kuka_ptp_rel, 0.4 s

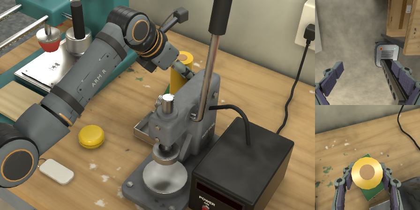R joints 41 18 74 5 -76 14, 722 -392 92, 61 -22 -77, -34 -94 0, 54. L joints 0 135 118 132 -70 21, 402 337 241, 0 0 -100, 0 -100 0, 106. Torso joints 709. Camera -10 -812 760, 61 41 -68, 57 -82 1

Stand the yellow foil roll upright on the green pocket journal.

R: PTP_REL {A1 -0.34, A2 0.13, A3 1.12, A4 0.12, A5 -0.79, A6 0.13}
R: GRIP(72.0)
